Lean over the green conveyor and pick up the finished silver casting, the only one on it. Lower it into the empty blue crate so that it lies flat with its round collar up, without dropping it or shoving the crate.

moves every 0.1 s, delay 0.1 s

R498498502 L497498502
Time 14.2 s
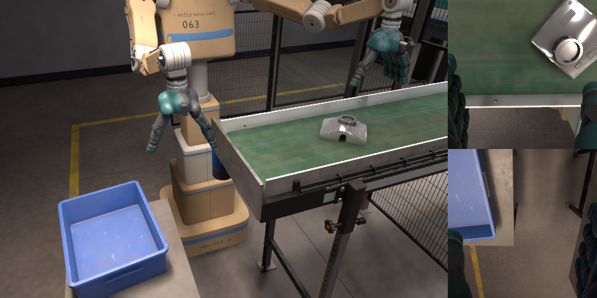C533 R466636470500600500594500535156t500404681i543593684m514593684r486593684l457593684e428594542 L641611541500600500406500466156t500597680i543407683m514407683r486407683l457407683e594569607

L497500500500502498500
L496503496500505495500
L495507492500508492500
L495509488501511490500
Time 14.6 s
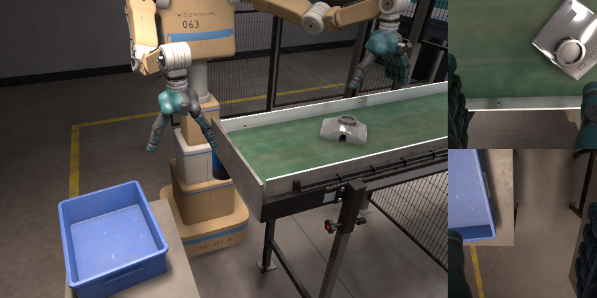C533 R466636470499600500594500535156t500404681i543593684m514593684r486593684l457593684e429594542 L641613540505600500405505471156t500597680i543407683m514407683r486407683l457407683e593571607

L495511486501513488500
L494512486501513488500
L494512487501513488500
L495511487501513488500
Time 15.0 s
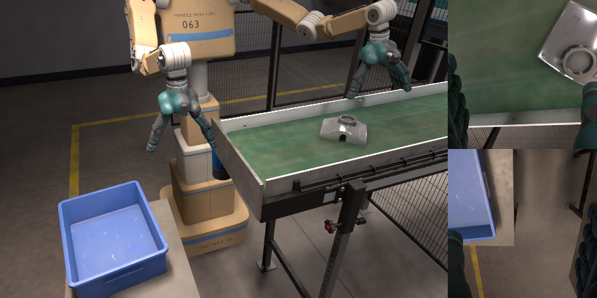C533 R465636470499600500594500535156t500404681i543593684m514593684r486593684l457593684e429594542 L640619533522598499403522490156t500597680i543407683m514407683r486407683l457407683e589579605

L496511487501513488500
L495512487501513488500
L495510488500511490500
L496507492500508492500
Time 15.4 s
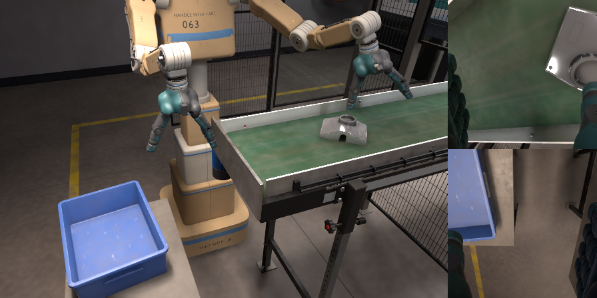C533 R465636470499600500594500535156t500404681i543593684m514593684r486593684l457593684e429594542 L639624526538592495408539510156t500597680i543407683m514407683r486407683l457407683e583588604

L497503496500505495500
hold
hold
hold
hold
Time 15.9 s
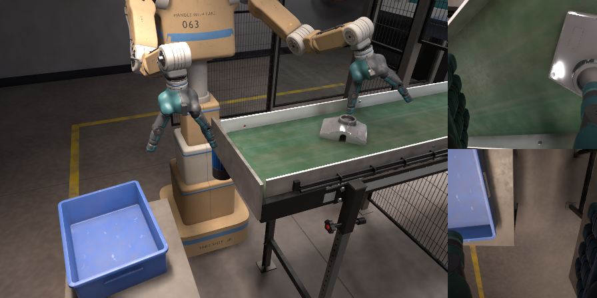C533 R466636470499600500594500535156t500404681i543593684m514593684r486593684l457593684e429594542 L639626524543590492412544515156t500597680i543407683m514407683r486407683l457407683e580592604

hold
L498496503
L497496503
hold
hold
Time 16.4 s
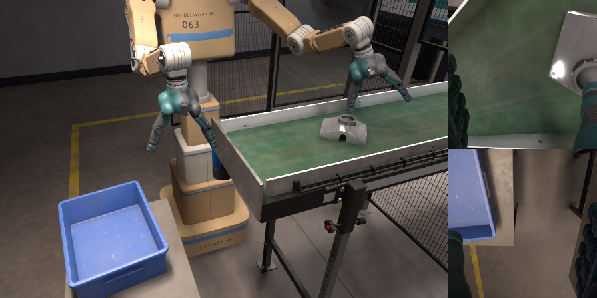C533 R466636470499600500594500535156t500404681i543593684m514593684r486593684l457593684e429594542 L638626525543590492411544515156t500597680i543407683m514407683r486407683l457407683e580592604

L498499501
Rt500504500i500495500m500495500r500495500l500495500 L499507501
L500515500
Ri500498500m500498500r500498500l500498500 L499516500
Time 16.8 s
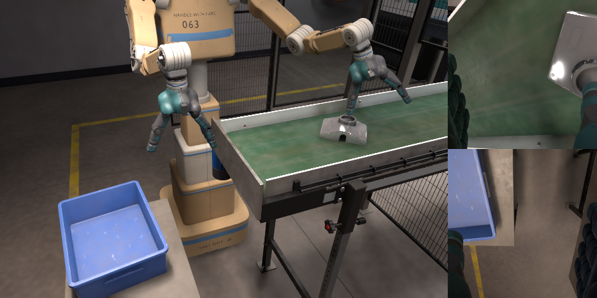C533 R465636470499600500594500535156t500406681i543591684m514591684r486591684l457591684e429594542 L638629524543590493411544515156t500597680i543407683m514407683r486407683l457407683e580592604

Rt500504501i500499500m500499500r500499500l500499500 L495510499500500500500
Rt500500499 L488503497500501500500
Rt500502501i500498500m500498500r500498500l500498500 L480499494
Rt500507502i500497501m500497501r500497501l500497501 L471498491500502500500
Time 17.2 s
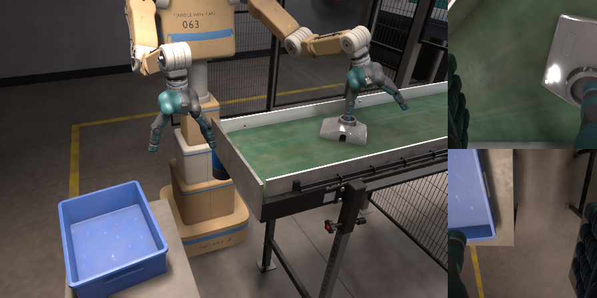C533 R466636470499600500594500535154t500409681i543589684m514589684r486589684l457589684e429594542 L636633523543590493411544516156t500596680i543407683m514407683r486407683l457407683e578594604

Rt500500499i500500499m500500499r500500499l500500499 L463498487500503500500
Rt500502500i500499500m500499500r500499500l500499500 L458498485500503500500
Rt500497498i500501499m500501499r500501499l500501499 L457499483499503501500t500505497
R498499501 L456499483499503501500t500507497
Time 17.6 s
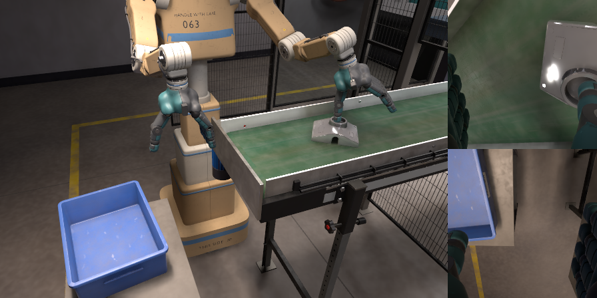C533 R466636470499600500594500535150t500411681i543587684m514587684r486587684l457587684e429594542 L622633518544589491413545520156t500591683i543407683m514407683r486407683l457407683e571598601

Ri500501500m500501500r500501500l500501500 L457499484500503501500t500509496
L457499485500503501500t500511495
Rt500499500 L456500485499502501500t500511495
L456499485499502501500t500510495
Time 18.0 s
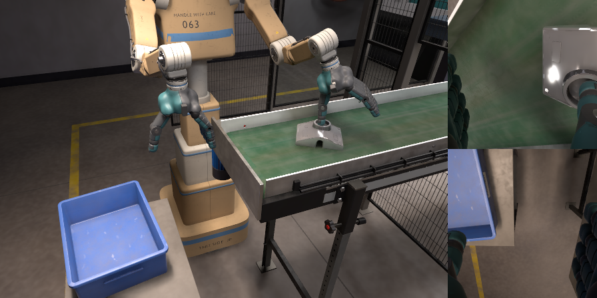C533 R466637470499600500594500535153t500409680i543588684m514588684r486588684l457588684e429594542 L606633511543589488414545525156t500593682i543407683m514407683r486407683l457407683e561601596

L457499485500503501500t500510495
L457499485500503501500t500509495
L457499485500503501500
R499497501500503499500 L458498486500503501500
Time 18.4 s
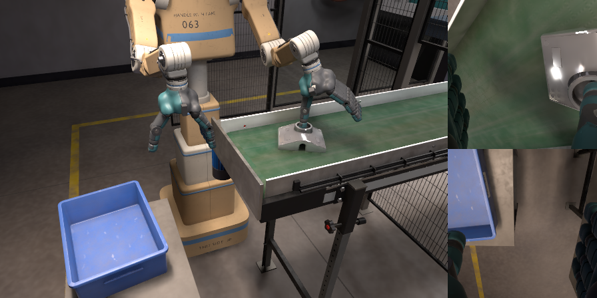C533 R465637470499600500594500535154t500409680i543588684m514588684r486588684l457588684e429594542 L588633504542590487415544529156t500599679i543407683m514407683r486407683l457407683e550602592

R501495500500507499500 L460498486499503501500
R503493500501510499500 L460499487499503500500t500502498
R505492500501513499500 L461498487500503500500t500501499
R506490499501515498500 L461498487500503501500t500500499
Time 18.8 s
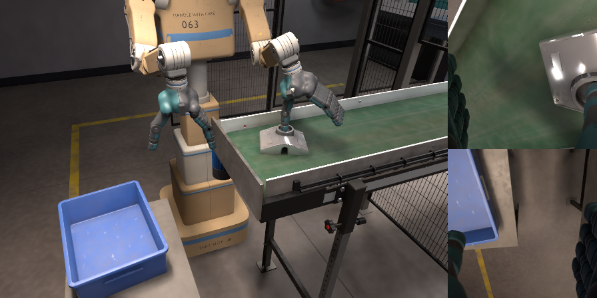C533 R466635470501600501597499523154t500409680i543588684m514588684r486588684l457588684e429592541 L571633497541590484417544533156t500601678i543407683m514407683r486407683l457407683e539601588

R507490499501517498500 L462499487499503501500t500499500
R507490499501518498500 L465498488499502500500t500500501
R508490500501517498500 L470497491500502500500t500500501
R509490500502517498500 L481492495t500500501
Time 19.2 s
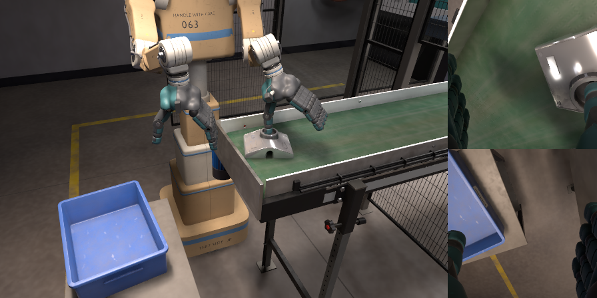C533 R470632468504600503600496497154t500409680i543588684m514588684r486588684l457588684e431588539 L556633491541590483418544537156t500599679i543407683m514407683r486407683l457407683e529597584

R511490501502517498500 L491486498
R513490503501517498500 L500476501498500500500t500499500
R514491504501517498500 L507468503t500499500
R515491505501518498500 L520464504499501500500
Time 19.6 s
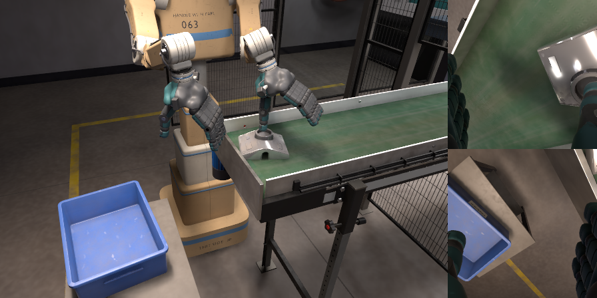C533 R475628467507600504595494471154t500409680i543588684m514588684r486588684l457588684e433585538 L552626489541589482419545537156t500598680i543407683m514407683r486407683l457407683e527594582

R516492506501518498500 L533463504t500499500
R520493507501517498500 L541465505
R524493509501517498500 L543466505500501499500
R529495514501517498500 L543467505
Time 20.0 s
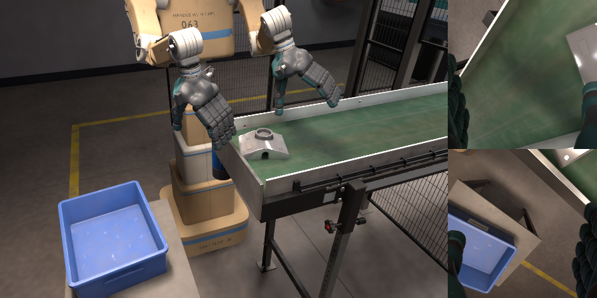C533 R483626469511599503584493446154t500409680i543588684m514588684r486588684l457588684e436583538 L566611490541589481419545538156t500596680i543407683m514407683r486407683l457407683e536588579

R535496519501517498500 L542466506
R540498522501517498500 L542466506
R544498524501517498500 L542466506499501500500
R545499525502517498500 L542467506
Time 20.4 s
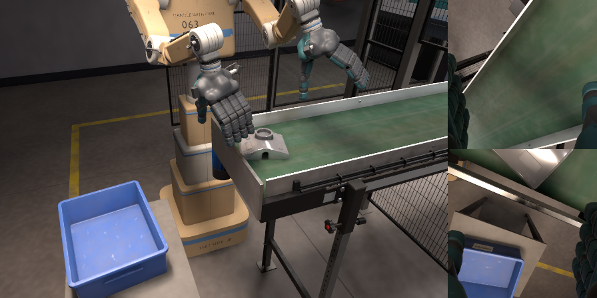C533 R499625476514599501566492425154t500409680i543588684m514588684r486588684l457588684e444585542 L585597491541589481420546539156t500596680i543407683m514407683r486407683l457407683e549579578

R545499525502517498500 L542467506500501499500
R544499524501517497500 L541467505500501499500
R542498523501517497500 L539467505499501499500
R537498522501515498500 L534469505
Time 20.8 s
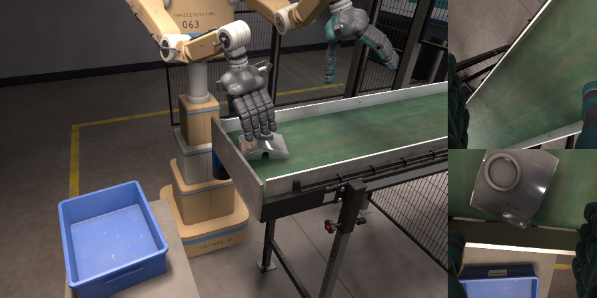C533 R519626486517599499543492410154t500409680i543588684m514588684r486588684l457588684e455585548 L604583493541589480421546540156t500596680i543407683m514407683r486407683l457407683e561566579

R530499519501512498500 L529472505
R520499514501509498500 L521479504499501499500
R512498509500506498500 L514485504
R505498505 L505492503
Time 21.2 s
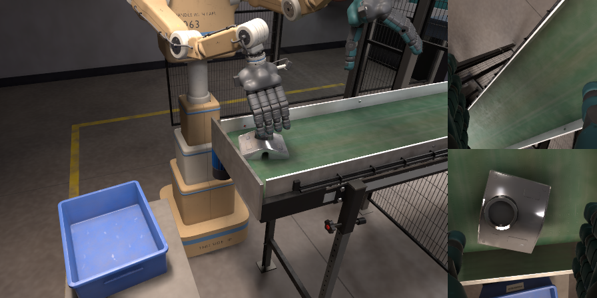C533 R532626492518598498526493404154t500409680i543588684m514588684r486588684l457588684e464583552 L617573494541589479421546541156t500596680i543407683m514407683r486407683l457407683e566552580

L500496503
hold
L497498503
R498499503500500500500
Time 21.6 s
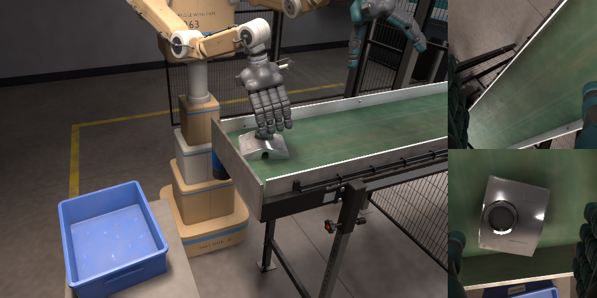C533 R533626493519598497525493403154t500409680i543588684m514588684r486588684l457588684e464583553 L619572494541588479422547541156t500596680i543407683m514407683r486407683l457407683e567550580

R497503505501504500500
R496509507502508500500
R495518509502511500500
R495527509502513500500
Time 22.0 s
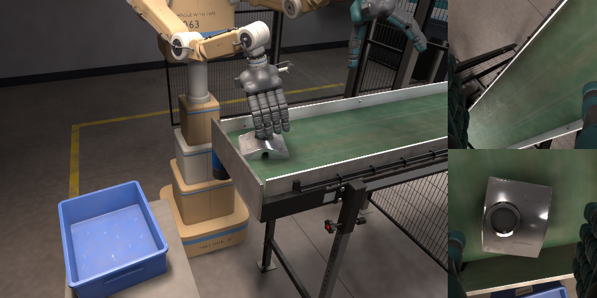C533 R533629494518598498516494402154t500409680i543588684m514588684r486588684l457588684e464585554 L619572494542588479422547541156t500596680i543407683m514407683r486407683l457407683e567551580

R495537508502510500500
R496541505501505501500
R497536503
R498527503
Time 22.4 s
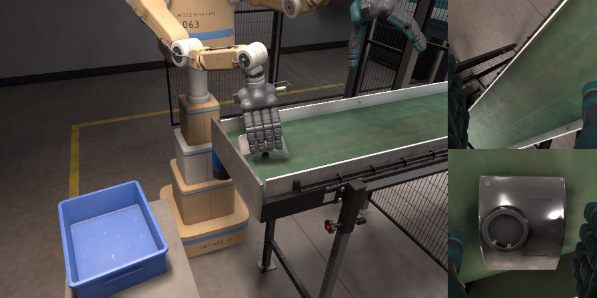C533 R532646496517599498504497400154t500409680i543588684m514588684r486588684l457588684e464592558 L619572494542588478422547541156t500596680i543407683m514407683r486407683l457407683e567551580

R498517503
R497510503
hold
R497499502
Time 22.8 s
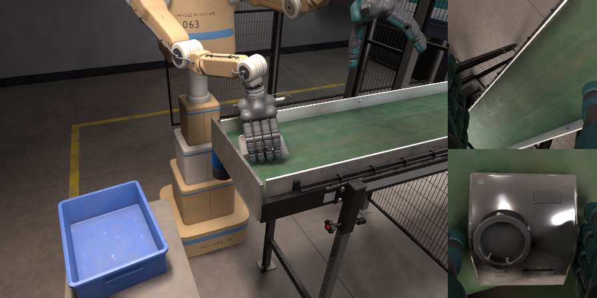C533 R532653496517599498504497400154t500409680i543588684m514588684r486588684l457588684e463594559 L619572494542588478422547541156t500596680i543407683m514407683r486407683l457407683e567551580

hold
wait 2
R497498503
R496497503
R496496504
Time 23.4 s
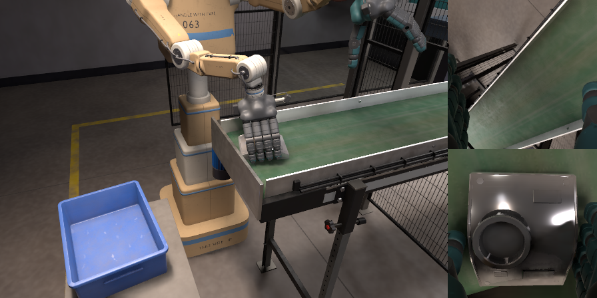C533 R532653496517599497504497400154t500409680i543588684m514588684r486588684l457588684e463594559 L619572494542588479422547541156t500596680i543407683m514407683r486407683l457407683e567551580

hold
hold
hold
Rt500505500i500495500m500495500r500495500l500495500
Rt500511500i500490500m500490500r500490500l500490500
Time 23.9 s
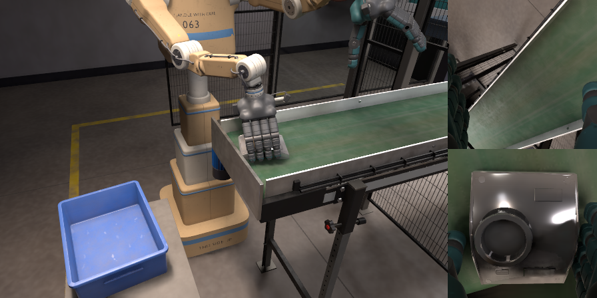C533 R532653496517599498504497400154t500409680i543588684m514588684r486588684l457588684e463595560 L619572494542588479422547541156t500596680i543407683m514407683r486407683l457407683e567551580

Rt500512500i500489500m500489500r500489500l500489500
Rt500511500i500489500m500489500r500489500l500489500
Rt500511500i500494500m500489500r500502500l500499500
Rt500501500i500501500m500501500r500501500
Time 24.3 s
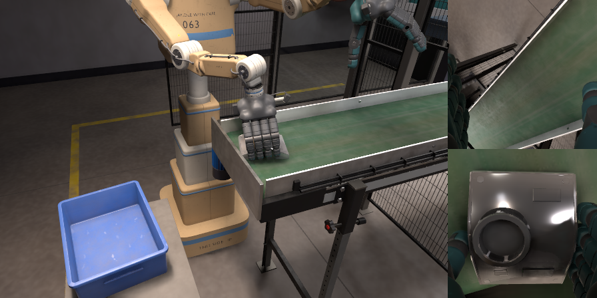C533 R532653496517599498504497400132t500419681i543577684m514577684r486577684l457577684e463594560 L619572494542588479422547541156t500596680i543407683m514407683r486407683l457407683e567551580

Rt500509503i500498501m500498501r500498501l500498501
Rt500516504i500493502m500493502r500493502l500493502
R498494503t500519504i500491502r500491502l500491502
R500486503t500519502i500489501m500490501r500489501l500489501
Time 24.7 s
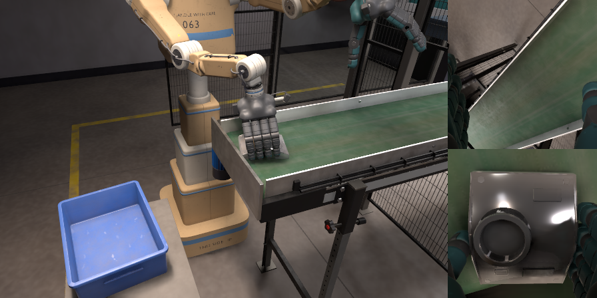C533 R532653497517599498504497400130t500422681i543578684m514578684r486578684l457578684e463595560 L619572494542588479422547541156t500596680i543407683m514407683r486407683l457407683e567551580

R503474503499500499500
R506463505i500490501r500490501l500490501
R502455504499500500500
R492452498498501501500
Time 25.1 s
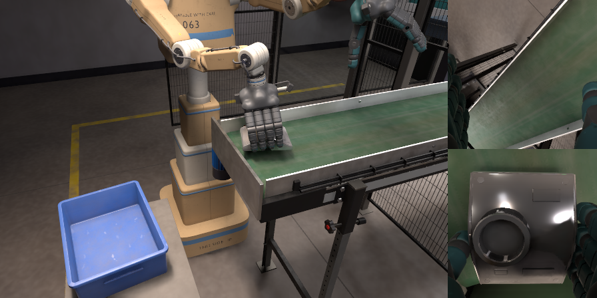C533 R534642497518598497504496400128t500423681i543577684m514577684r486577684l457577684e464593560 L619572494542588479422547541156t500596680i543407683m514407683r486407683l457407683e567551580

R477459490499504501500
R461475484501507500500
R452489481502509499500
R449496480502510499500
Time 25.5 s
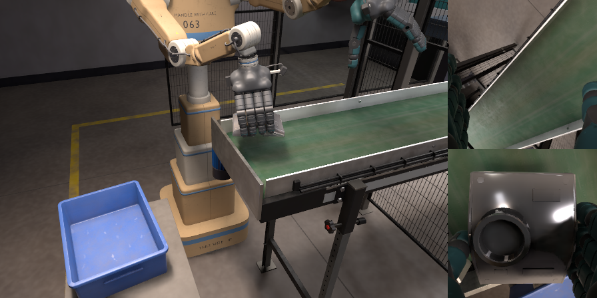C533 R523628492517598494496495400128t500423681i543577684m514577684r486577684l457577684e461591555 L619572494541588479422547541156t500596680i543407683m514407683r486407683l457407683e567551580

R450496480502510499500
R450495481502511499500
R451494482501511498500
R450495483500510499500
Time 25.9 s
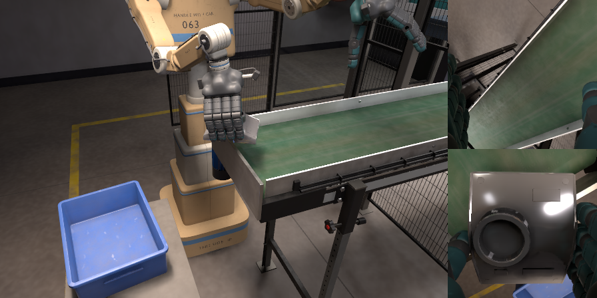C533 R502627483518598494480498402128t500423681i543577684m514577684r486577684l457577684e447596550 L619572494542588479422547541156t500596680i543407683m514407683r486407683l457407683e567551580

R449498483500510499500
R449502484500511499500
R450507486500511500500
R452511487500510500500
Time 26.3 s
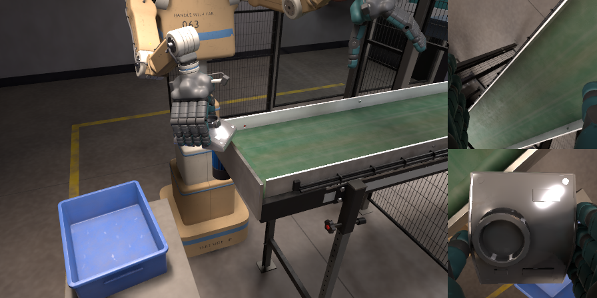C533 R480628475518598491464498407128t500423681i543577684m514577684r486577684l457577684e431600546 L618572494542588479422547541156t500596680i543407683m514407683r486407683l457407683e567551580

R453516488501510501500
R455520489501510501500
R457524490500510501500
R458526491500510501500
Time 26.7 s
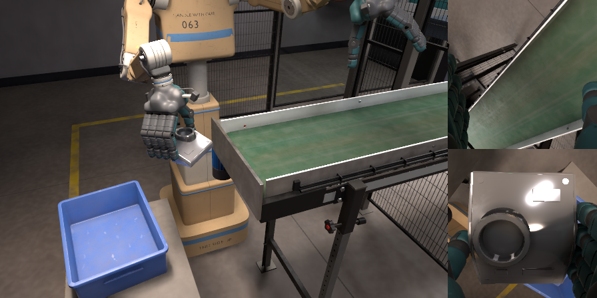C533 R460637469516598490450499413128t500423681i543577684m514577684r486577684l457577684e416603546 L618572494542588479422547541156t500596680i543407683m514407683r486407683l457407683e567551580

R459528491500510502500
R461529492500510502500
R462529493500510501500
R461529493500510501500
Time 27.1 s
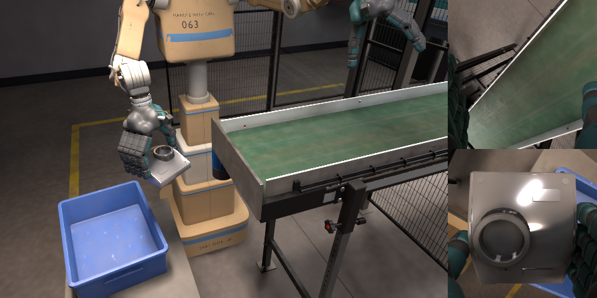C533 R442651464512599489438499422128t500423681i543577684m514577684r486577684l457577684e406606548 L618572494542588479422547541156t500596680i543407683m514407683r486407683l457407683e567551580

R462529494500510501500
R462530495499510501500
R461529495499511501500
R461529495499511501500
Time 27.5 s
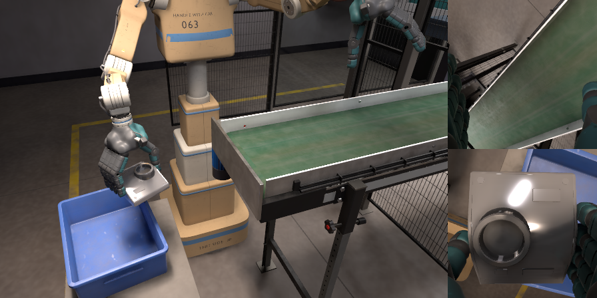C533 R425666461510599488427499432128t500423681i543577684m514577684r486577684l457577684e398607550 L618572494542588479422547541156t500596680i543407683m514407683r486407683l457407683e567551580

R461528496499511500500
R461528498499511500500
R463526498499510501500
R468521499498509501500
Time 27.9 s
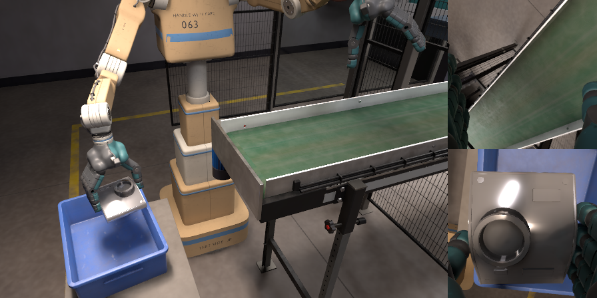C533 R408680458507599486416499445128t500423681i543577684m514577684r486577684l457577684e392606551 L618572494542588479422547541156t500596680i543407683m514407683r486407683l457407683e567551580

R475515501498507501500
R482509503498505501500
R490503503498503501500 L500499505
R496499503
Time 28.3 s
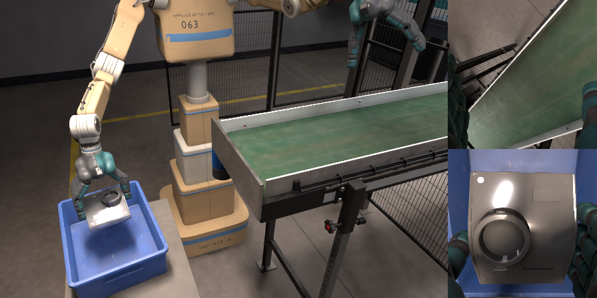C533 R397688457506599484411498454128t500423681i543577684m514577684r486577684l457577684e390604550 L618572494542588479422547541156t500596680i543407683m514407683r486407683l457407683e568551580

hold
hold
hold
R501497503 L500500504
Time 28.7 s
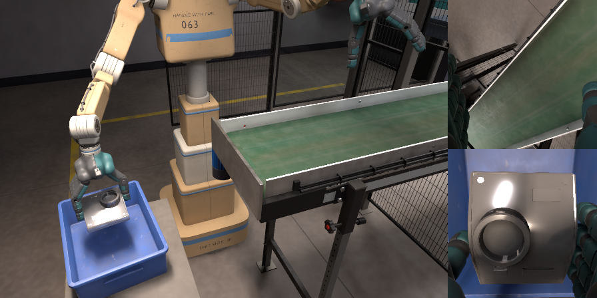C533 R397689457505599484411497454128t500423681i543577684m514577684r486577684l457577684e390605551 L618572494542588479422547541156t500596680i543407683m514407683r486407683l457407683e568551580

R501501503e508498491 L500504504e494493496
R501507503e508505491 L500511504e494500496
R501514503500501499500e508511491 L500518504e494507496
R501519503e509513491 L500522504e495512497
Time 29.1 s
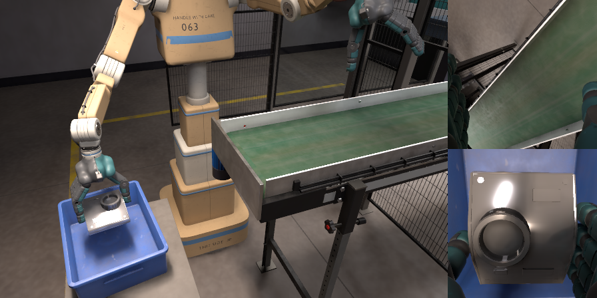C533 R397693457505599484411497454128t500423681i543577684m514577684r486577684l457577684e390607550 L618576494542588479422547541156t500596680i543407683m514407683r486407683l457407683e567553580

R500522503e510513491 L499525504e495515497
R500519503e509513492 L499522504e495513497
R500515503e508514492 L500520504e495510496
R500516504e508514492 L500520505e495510496
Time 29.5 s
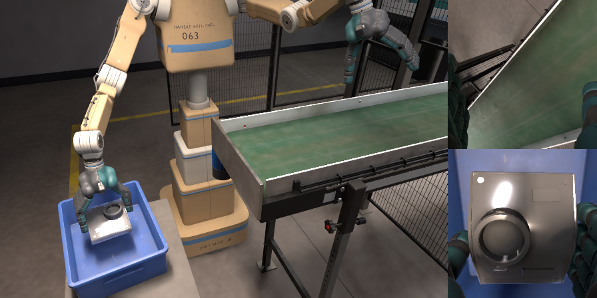C533 R397704457506599484411498455128t500423681i543577684m514577684r486577684l457577684e391616550 L618587493542588479422547541156t500596680i543407683m514407683r486407683l457407683e568564580

R500517504e509513492 L500520505e495511497
R501515503e508513492 L500518504e495509496
R501514502e508514492 L500519503e495509496
R500516503e507515493 L500520504e495510496
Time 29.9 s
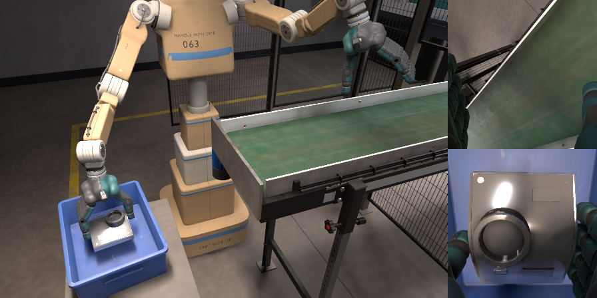C533 R397712457506599484411498455128t500423681i543577684m514577684r486577684l457577684e391625550 L618595494542588479422547541156t500596680i543407683m514407683r486407683l457407683e568573580

R500516504e507515493 L500520504e495511496
R501515503e507514493 L500518504e495510496
R501514503e507514493 L500517504e495510496
R501511503e505515494 L500515504e495507496
